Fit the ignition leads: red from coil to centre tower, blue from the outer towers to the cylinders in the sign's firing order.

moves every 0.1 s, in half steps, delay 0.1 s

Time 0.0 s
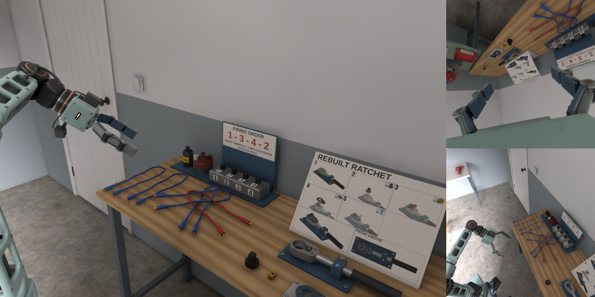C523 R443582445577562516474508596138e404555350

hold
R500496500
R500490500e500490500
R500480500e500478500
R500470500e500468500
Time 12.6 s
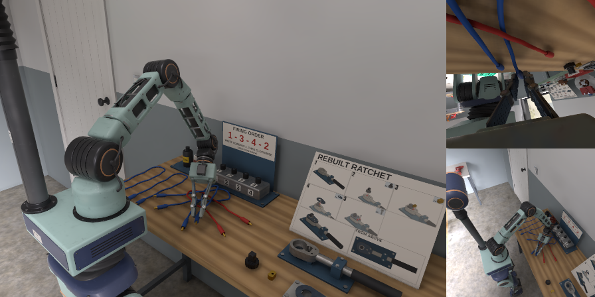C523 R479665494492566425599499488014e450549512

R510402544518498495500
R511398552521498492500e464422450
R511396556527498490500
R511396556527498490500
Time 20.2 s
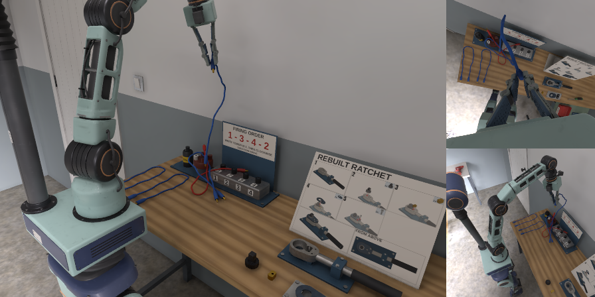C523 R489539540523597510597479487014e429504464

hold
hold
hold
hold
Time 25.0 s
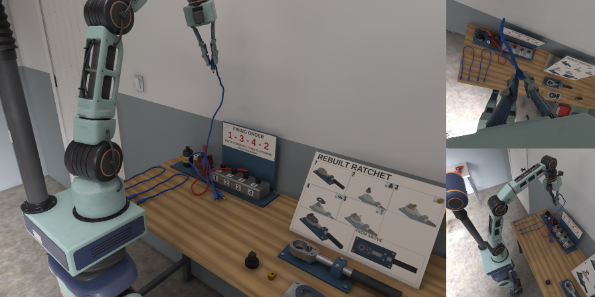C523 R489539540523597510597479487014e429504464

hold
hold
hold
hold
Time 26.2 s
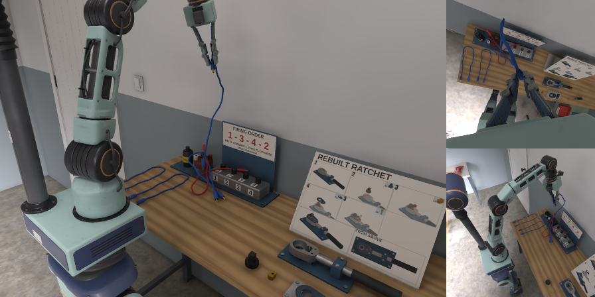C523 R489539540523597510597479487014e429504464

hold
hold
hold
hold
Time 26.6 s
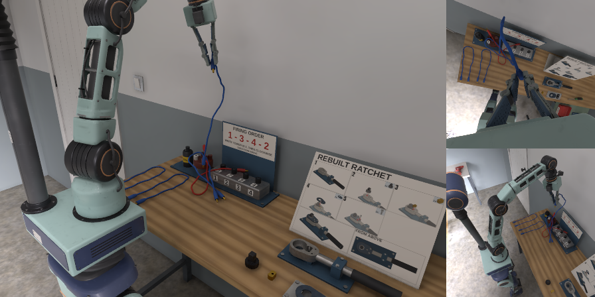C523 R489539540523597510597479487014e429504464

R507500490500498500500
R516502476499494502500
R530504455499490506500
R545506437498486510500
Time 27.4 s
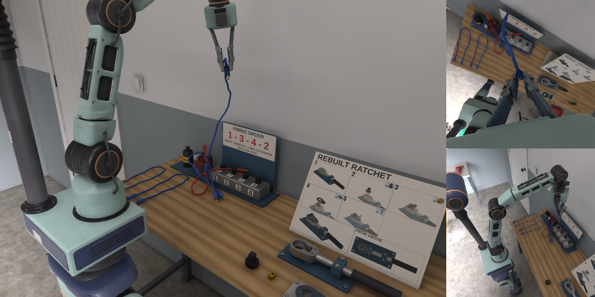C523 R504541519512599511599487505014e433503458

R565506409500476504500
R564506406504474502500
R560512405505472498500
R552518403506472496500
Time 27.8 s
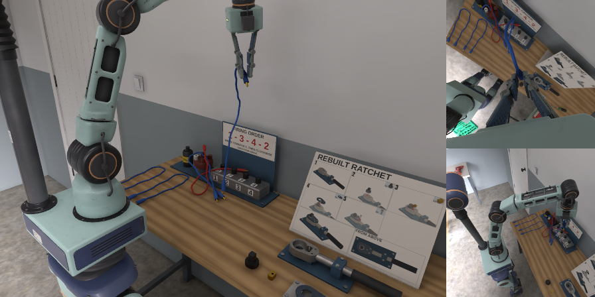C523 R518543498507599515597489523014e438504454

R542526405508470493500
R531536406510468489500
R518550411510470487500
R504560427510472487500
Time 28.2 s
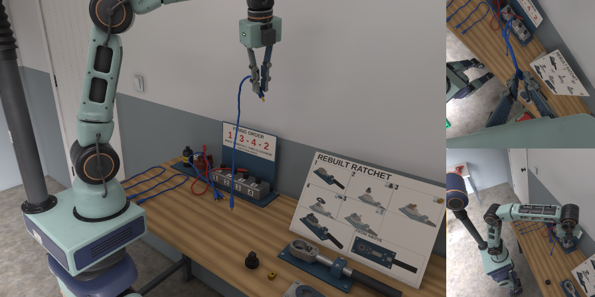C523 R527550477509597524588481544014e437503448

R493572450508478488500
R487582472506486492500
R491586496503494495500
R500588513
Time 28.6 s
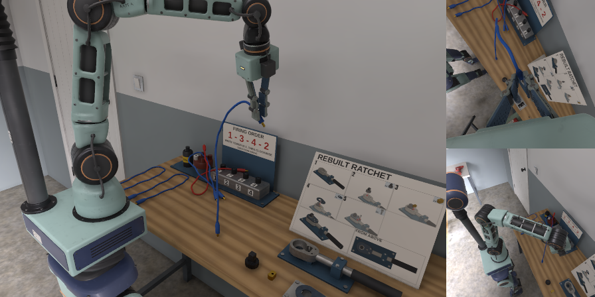C523 R525567467513594532579471554014e430501441

R512586530496502500500
R526584543494504499500
R538580555495504497500
R545576565495504497500
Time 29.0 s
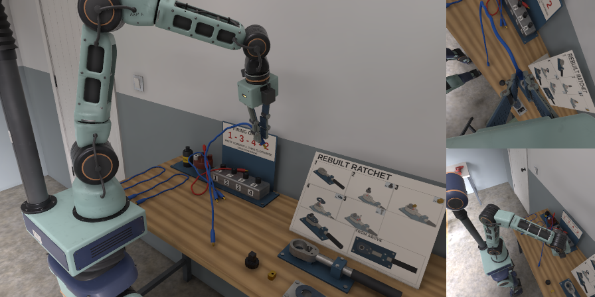C523 R529586475514595528580473554014e433502444

R544570571496506500500e558522556
R541568577497506501500
R537562586498506504500
R529558593501506507500
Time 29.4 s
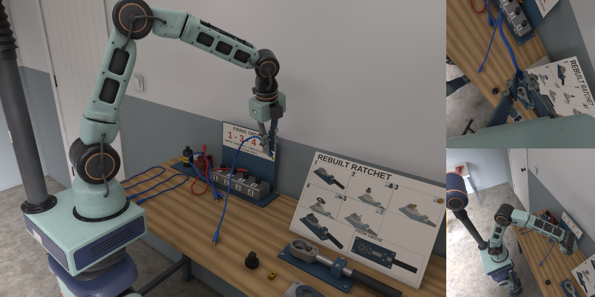C523 R539602491513596524582476552014e446506455

R518550597506506510500
R510546602511506514500
R502544603513504519500
R497544605517504526500
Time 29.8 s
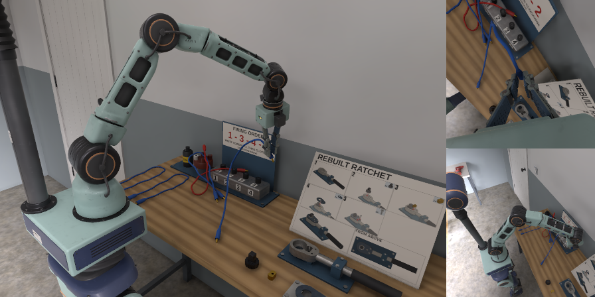C523 R542613513505596528586482547014e459515467

R494548601523504531500
R493554599527504532500
R498560590529502533500
R499566577529502533500
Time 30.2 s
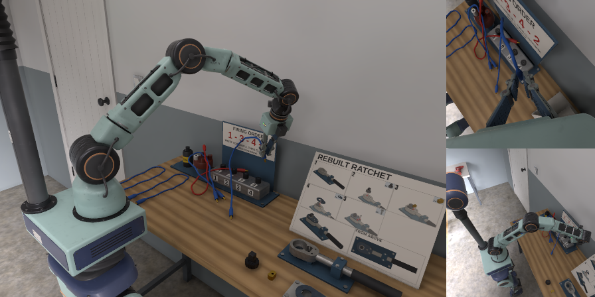C523 R541625535484589542590495544014e474530474

R501570560525502527500
R501568545517500519500
R501556527511500510500e531560510
R498546514506502505500
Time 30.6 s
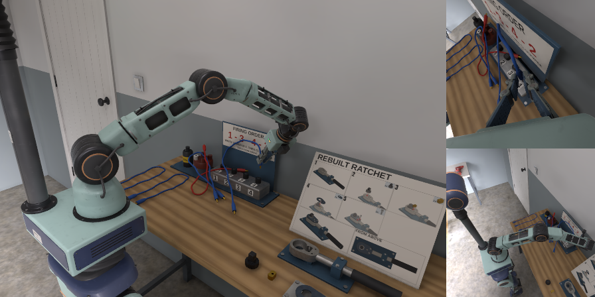C523 R541640547468578554590506544014e489550476

R497530507
R496518503
R500510500
R500504500
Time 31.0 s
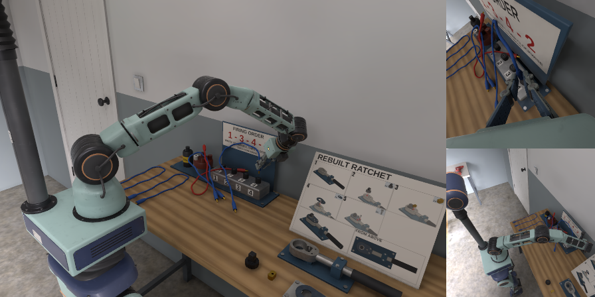C523 R541646549468576556590506543014e491555478

hold
hold
R497506496507500499500
R496514494513500500500
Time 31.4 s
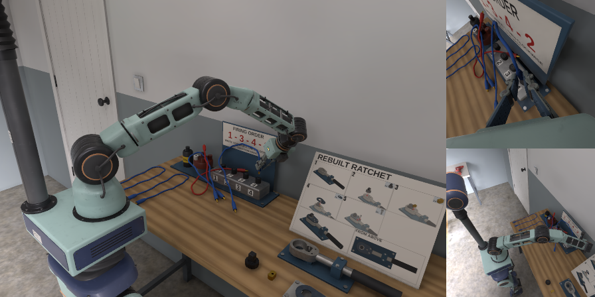C523 R541647549468576557590505543014e491556478

R499516493516500499500
R500514496514500498500
R499510497
hold
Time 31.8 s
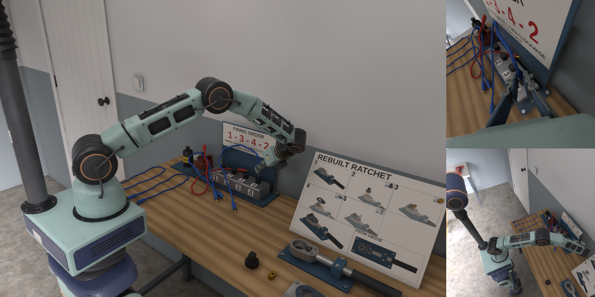C523 R541650548469570564590500544014e493556473

hold
R500502500502500501500
R500504500505500503500
R500508500
R501512498504502502500
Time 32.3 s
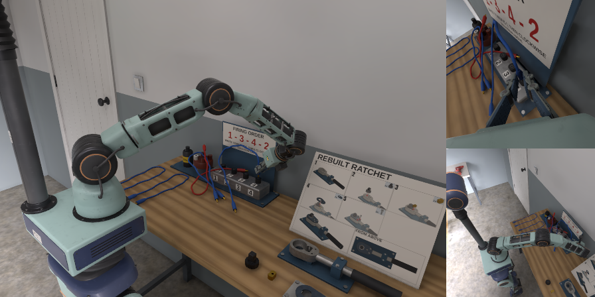C523 R540651548469569565590500544014e494557473

R500514500
R500514500500500500500
R500512500
R500512500
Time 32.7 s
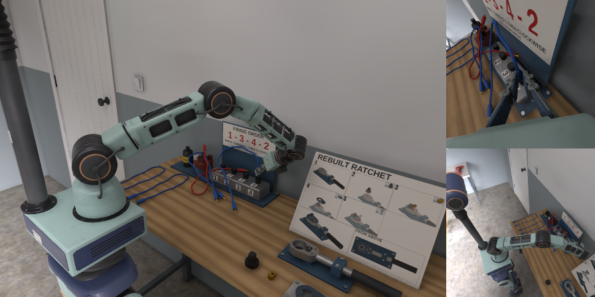C523 R541653548469567567590500543014e495559472

hold
hold
hold
R500510500
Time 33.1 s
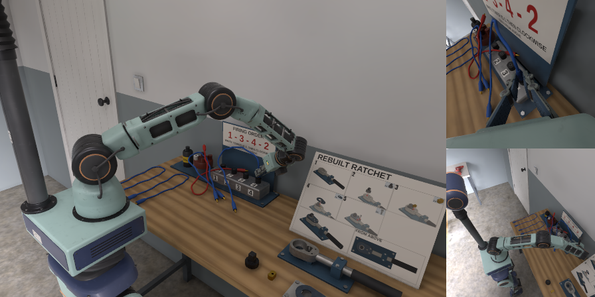C523 R541654548468567567590499543014e495559472

R500514500
R500522500
R501530498
R503536499
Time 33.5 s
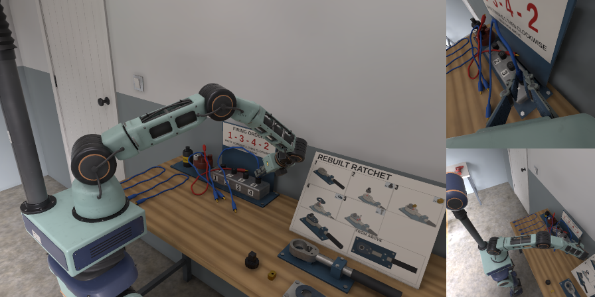C523 R541655548468566568590499543014e496560472

R503542499
R500536500
R500534500
hold
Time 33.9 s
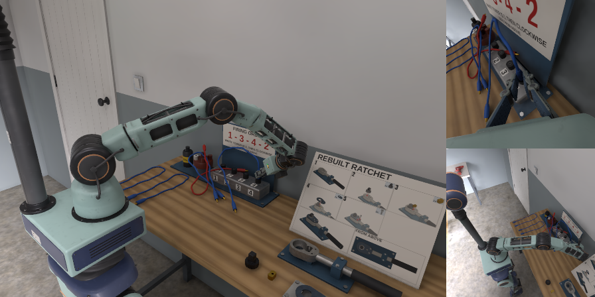C523 R541656547468565569590499543014e497563471

hold
R500530500
R500524500
R500514500
R499504502
R499498502
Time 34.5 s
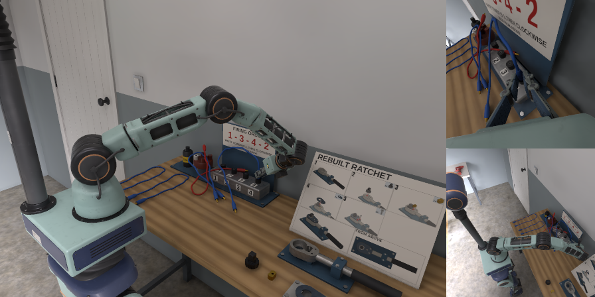C523 R541656547468566568590499543014e496562471

R499494502
R499492502
hold
hold
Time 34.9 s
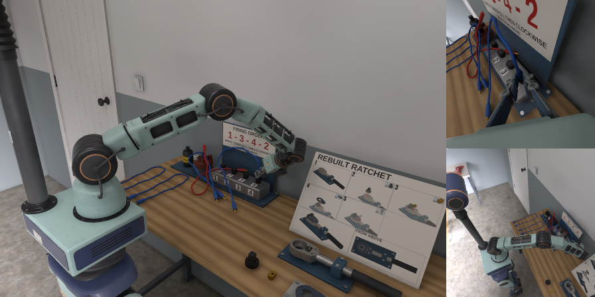C523 R541656548469568566590500543014e495560472

R500496500502500501510
R500500500
hold
hold
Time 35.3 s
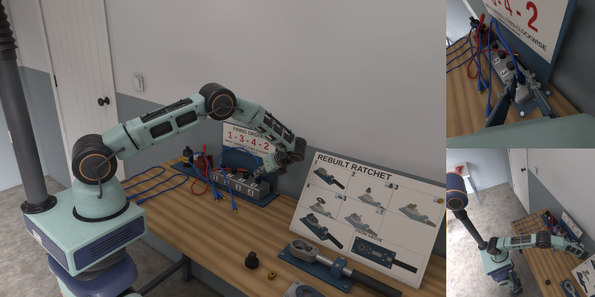C523 R541655548469568567590499543024e496560472

R503496495
R504490491
R508480484
R510470478
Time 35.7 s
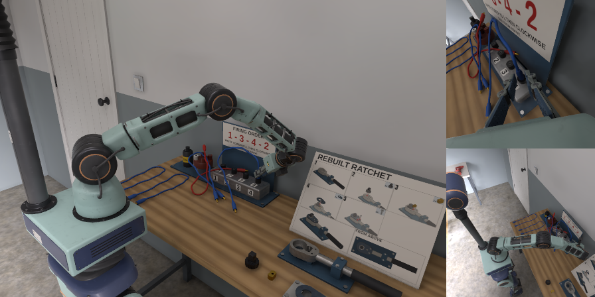C523 R541655547469568567590500543024e496560471

R512462475e494480493
R512458475500500500503
R509448480
R509436480499500502505
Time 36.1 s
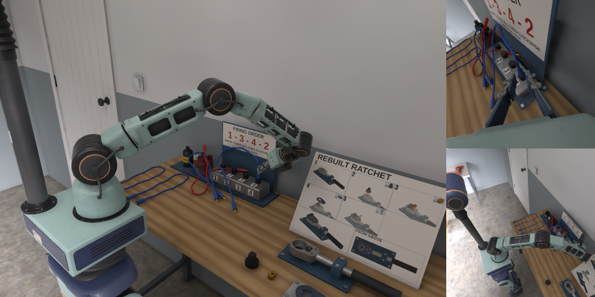C523 R544646542469568567590499543024e494555469

R509428482
R507428486500498500500
R505446489
R505466494
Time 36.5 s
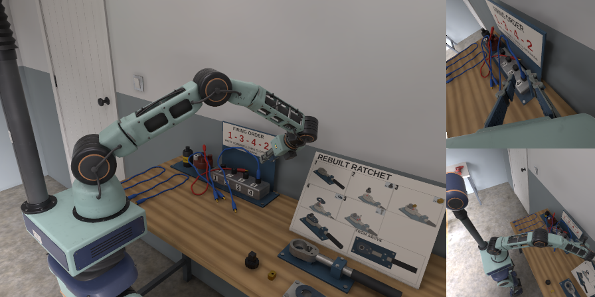C523 R545631538468568567590500543029e492548466

R504484497
hold
hold
hold
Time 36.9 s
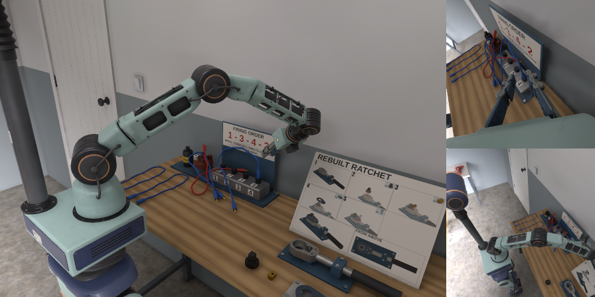C523 R546627537468568566590500543029e491546465

hold
R495500502496504503500
R489500506493510506500
R481500511488518507500
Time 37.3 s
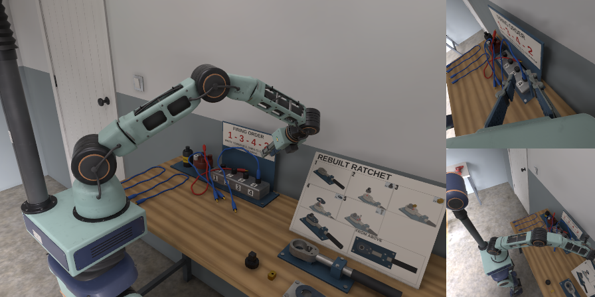C523 R545627537469568566591502541029e491545465

R473498516481526511500
R466498520478532514500
R463498522476536518500
R459498525478540518500
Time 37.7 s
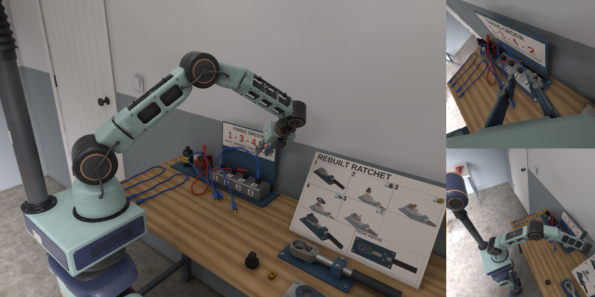C523 R539627541476575562597515520029e484537469

R459496527479542517500
R457496526481542517500
R459494527483542518500e446468530
R460494530485544517500
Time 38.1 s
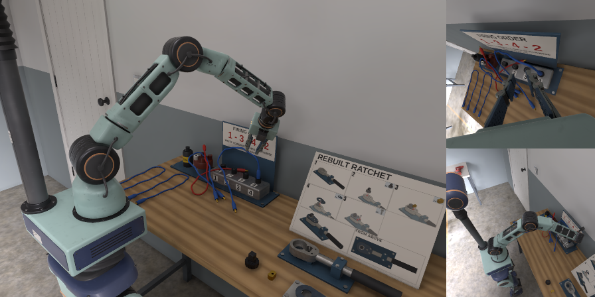C523 R530626547484580557595529485029e472528474

R459494531487544518500
R456492532489544519500
R459492531490544517503
R457492535491546518500
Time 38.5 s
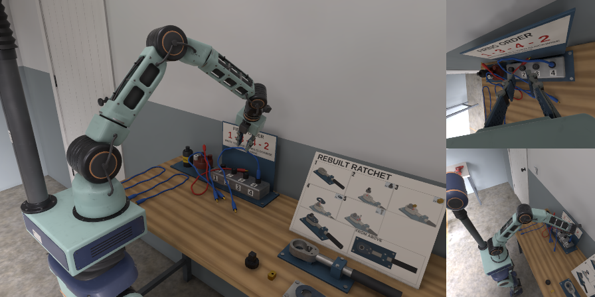C523 R521624554492584554579539452029e461522479

R457490535493546519504
R459490536497546521500
R459490536500546520500
R458490538500546520500
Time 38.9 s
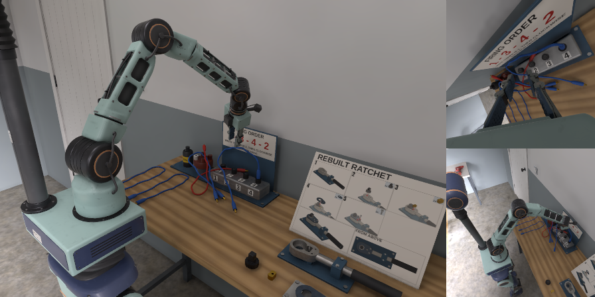C523 R511622562498585553551547427033e451519482

R460490539501544521504
R460492539504544524500
R462492538504542524500
R462490539506542525500
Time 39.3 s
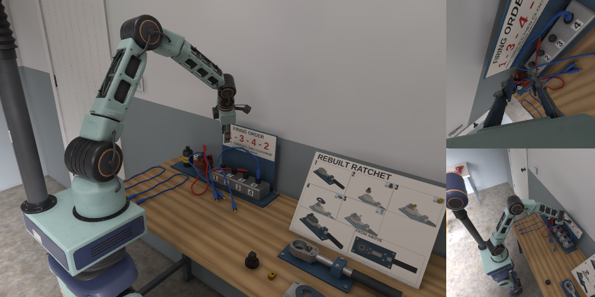C523 R503620570502584554516554417037e443517484

R462492539508542526504
R464494538510542527500
R467496537511540527500
R467496537513538528500
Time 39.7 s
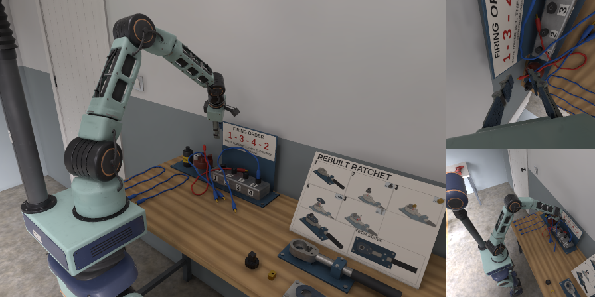C523 R494618579503581559478558422041e438516486

R470496537515536529504e490502506
R472498536516534532500
R473502534515532534500
R475502535517532534500
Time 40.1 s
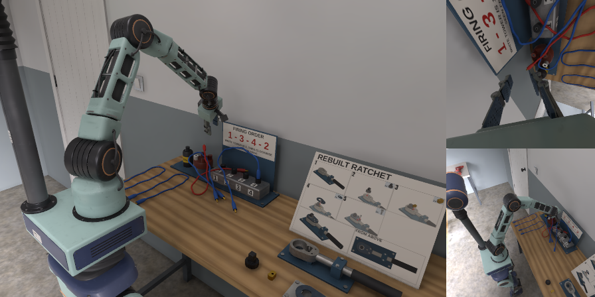C523 R488618587502574567445557439045e436516488

R478504534519530535504
R479506530518528537500
R483510527518524537500
R485512528522522539500
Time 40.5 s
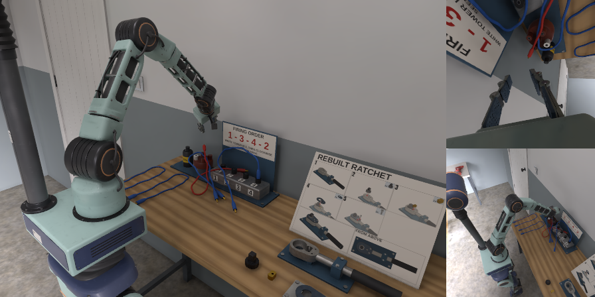C523 R483619594498565576419544461049e439518489

R487514527522520542500
R491516524521518541500
R492518521521516541500
R495526520520514538500e530540530
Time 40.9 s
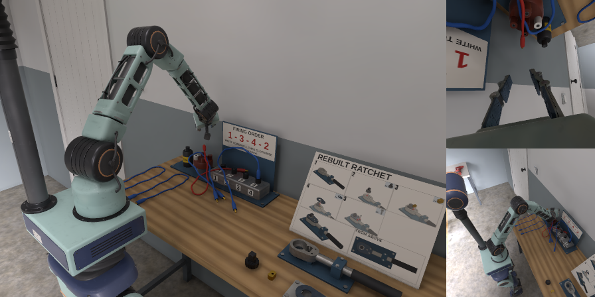C523 R480622600493550586404521479049e445523492

R498534519518510533500
R498538519514506522500
R498540514508504515500
R497534512
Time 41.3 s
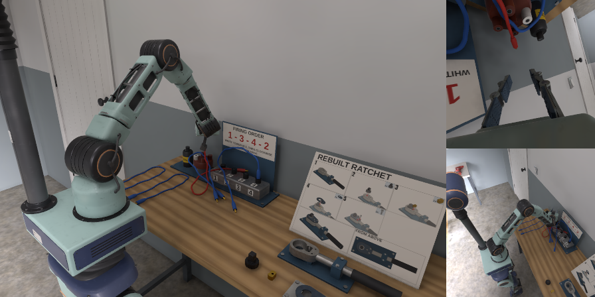C523 R480630604489538592401502487049e452532499

R499522506
R499512502500500500500
hold
hold
